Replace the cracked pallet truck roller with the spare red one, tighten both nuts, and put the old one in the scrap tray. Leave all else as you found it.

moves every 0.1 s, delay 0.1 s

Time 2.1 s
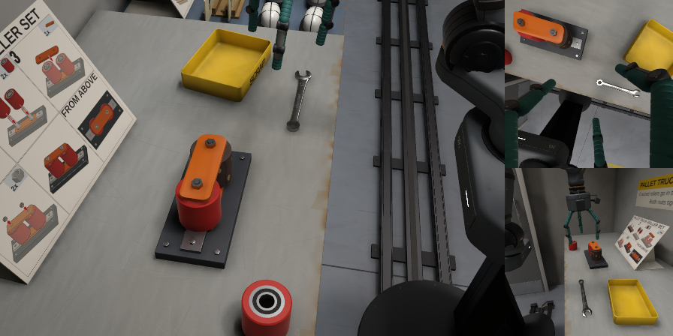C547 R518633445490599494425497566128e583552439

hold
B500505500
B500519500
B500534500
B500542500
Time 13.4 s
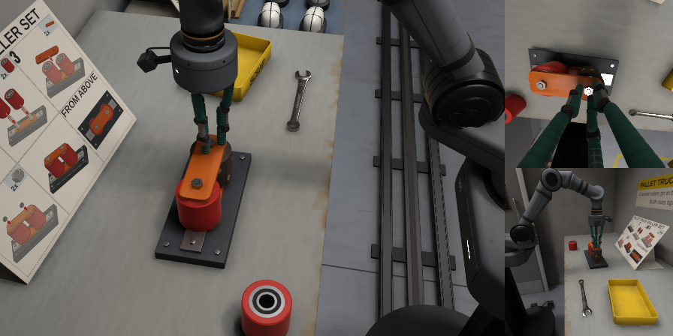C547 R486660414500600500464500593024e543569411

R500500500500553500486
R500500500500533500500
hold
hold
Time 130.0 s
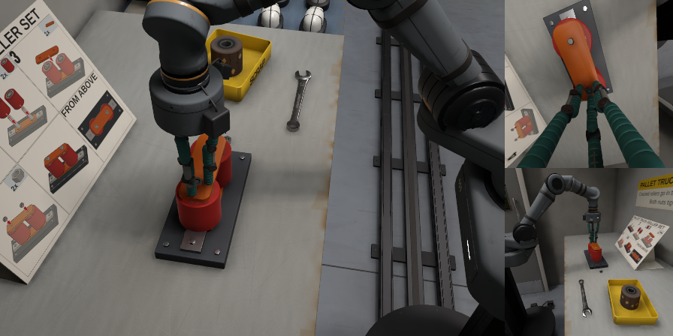C547 R482660390500600499583500555024e539573401

R500500500501467500500
R500500500501489500500
hold
hold
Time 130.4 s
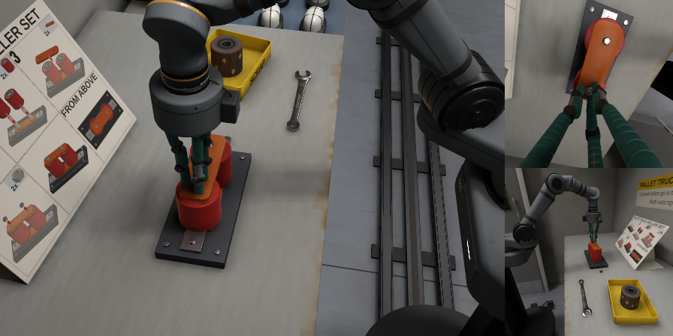C547 R482660390500600500563500577016e539573400

hold
R499500500500500500494
hold
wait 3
R499500500500525500500
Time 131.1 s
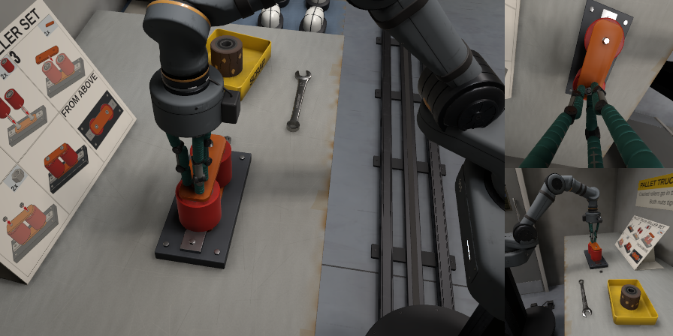C547 R482660390500600500563500577016e539573400

R499500500500550500500
R499500500499557500500e501502503
R499500500499558500500
R499500500500559500500
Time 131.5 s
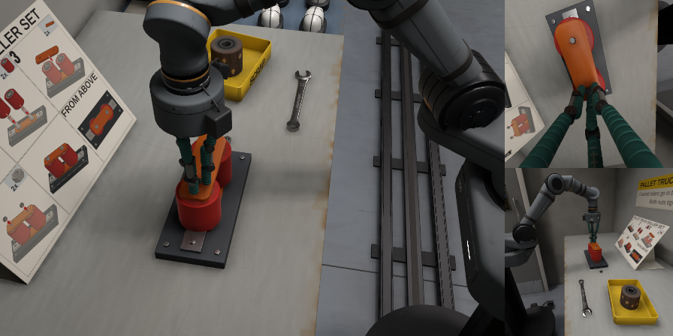C547 R482660390500600500600500507016e539573400

R499500500500559500500
R499500500500558500500
R499500500500558500500
R499500500499558500500
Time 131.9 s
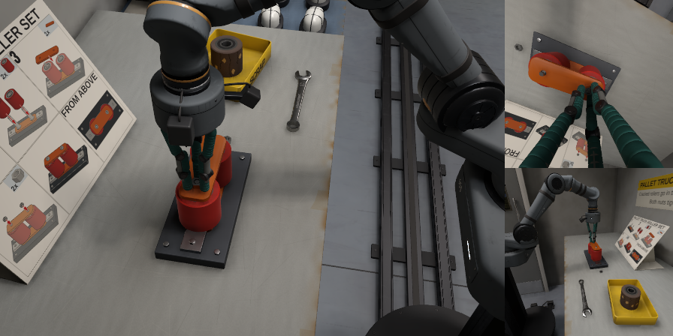C547 R482660390500600500568500426016e539572400

R499500500499558500500
R499500500500558500500
R499500500500558500500e500501501
R499500500500558500500
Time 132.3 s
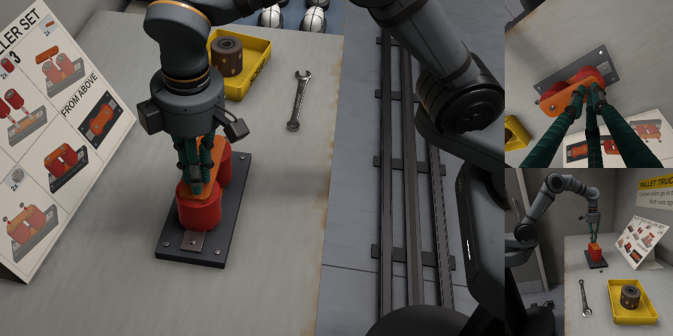C547 R482660390500600500485500401016e539572400

R499500500500558500500
R499500500500558500500
R499500500500558500500
R499500500500558500500
